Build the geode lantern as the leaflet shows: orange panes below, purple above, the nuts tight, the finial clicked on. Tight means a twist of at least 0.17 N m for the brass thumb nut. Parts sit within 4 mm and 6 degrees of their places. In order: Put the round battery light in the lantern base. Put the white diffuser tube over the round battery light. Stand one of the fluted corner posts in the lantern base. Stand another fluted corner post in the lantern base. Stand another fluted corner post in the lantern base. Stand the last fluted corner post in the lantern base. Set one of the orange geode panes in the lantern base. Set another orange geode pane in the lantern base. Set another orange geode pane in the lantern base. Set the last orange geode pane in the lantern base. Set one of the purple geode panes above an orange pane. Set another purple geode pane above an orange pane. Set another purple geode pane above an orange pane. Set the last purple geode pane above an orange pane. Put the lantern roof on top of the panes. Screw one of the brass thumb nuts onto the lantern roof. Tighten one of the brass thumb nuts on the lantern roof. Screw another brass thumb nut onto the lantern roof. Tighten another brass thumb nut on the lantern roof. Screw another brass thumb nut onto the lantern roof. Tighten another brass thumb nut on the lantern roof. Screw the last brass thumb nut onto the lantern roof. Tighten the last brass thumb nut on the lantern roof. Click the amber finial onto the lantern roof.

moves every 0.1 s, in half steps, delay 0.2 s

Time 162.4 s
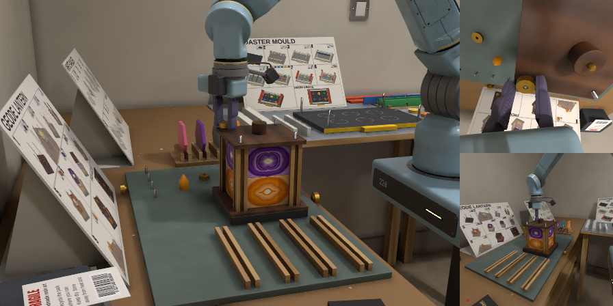C516 R499557489499600500581501442029e566460496

R502500516500388500500
R500500514500390500500
R498500512500390500500
R496500512500394500500
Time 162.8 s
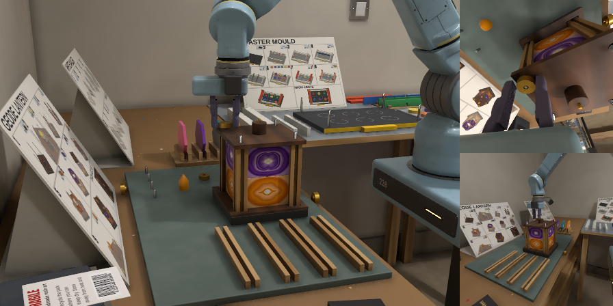C516 R500557492499600500597501523029e565459504

R492500508500412498500
R490500502500436498500
R494500500498466500500e496502504
hold
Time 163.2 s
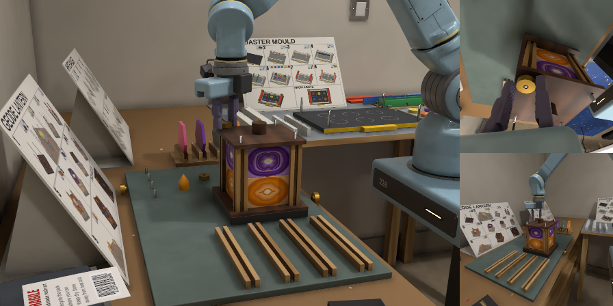C516 R498557494500600501562500578029e563460511

R500500500500500500500
hold
R500500500500500500490
hold
hold
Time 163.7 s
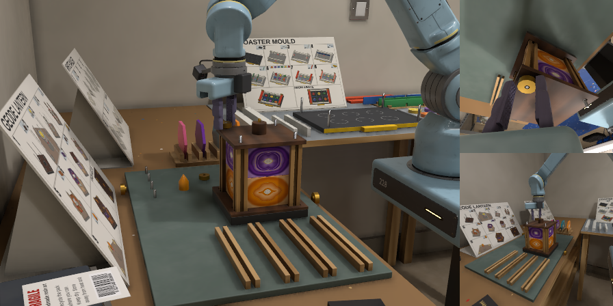C516 R498557494500600500559500581029e563460510

R500500500
R500500500500500500494
hold
R500500500500506500500
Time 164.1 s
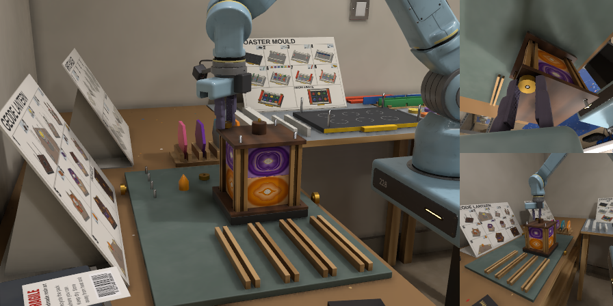C516 R498557494499600500558500581022e563460510

R502500498500532500500
R504500496500560500500
R504500492500584500500
R504500490500600500500
